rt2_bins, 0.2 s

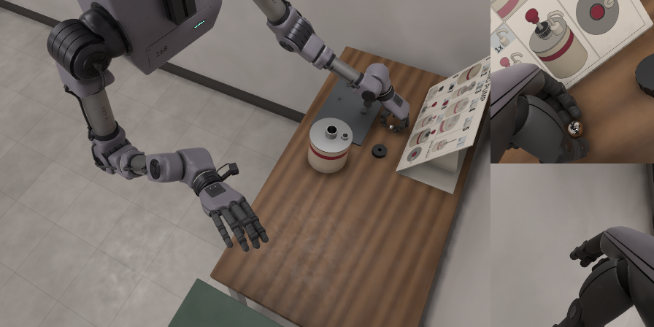R 524 -238 465, 83 -30 -46, 49 0 87, 96, tips 15 -12 123, 26 105 124, 5 106 125, -16 106 122, -40 102 103. L 472 533 17, 0 0 -100, -97 -25 0, 27, tips 15 -26 124, 22 -68 125, 5 -68 125, -11 -40 66, -27 -37 59. Base. Camera 761 -423 1240, -40 34 -85, 72 69 -7

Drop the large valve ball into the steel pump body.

0 128 128 128 128 128 128 0 128 128 128 128 128 128 128 128 128 128 128 128 128 128 128 128 128 127 128 128 128 193 127 130 129 128 127 128 128 127 128 128 128 129 128 128 129 128 128 128
